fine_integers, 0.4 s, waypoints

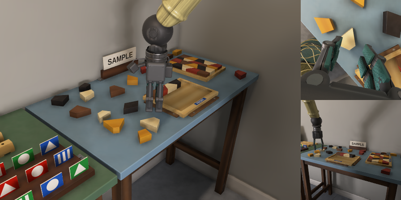R 655 -158 88, 0 0 -100, 30 -95 0, 48. Camera 440 600 530, 25 -84 -48, -95 -31 4
65468,-15818,8764,31021,4761,13,4783

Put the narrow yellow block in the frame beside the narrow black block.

65588,-9004,6923,28740,12654,12,4784
